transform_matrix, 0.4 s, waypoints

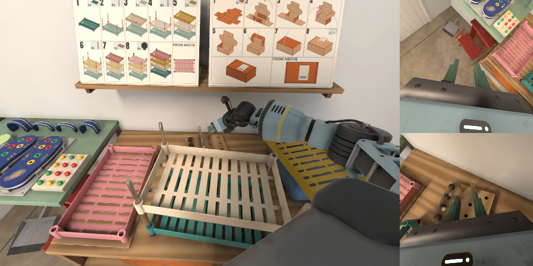R 678 -372 151, 69 15 -71, 21 -98 0, 28. L 368 493 334, 61 5 -79, 8 -100 0, 35. Base. Head -27 40. Camera 161 -39 629, 68 -35 -64, -45 -89 0
right matrix: 0.690 0.212 0.692 0.678 0.148 -0.977 0.151 -0.372 0.708 -0.002 -0.706 0.151; gripper: 0.028
left matrix: 0.792 0.078 0.606 0.368 0.063 -0.997 0.045 0.493 0.607 0.002 -0.795 0.334; gripper: 0.035
base: 0.000 0.000 0.000
head: -0.471 0.699

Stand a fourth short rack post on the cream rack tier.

right matrix: 0.723 0.190 0.664 0.698 0.136 -0.982 0.133 -0.390 0.677 -0.006 -0.736 0.139
left matrix: 0.792 0.078 0.605 0.368 0.064 -0.997 0.045 0.494 0.607 0.003 -0.795 0.334
head: -0.469 0.701
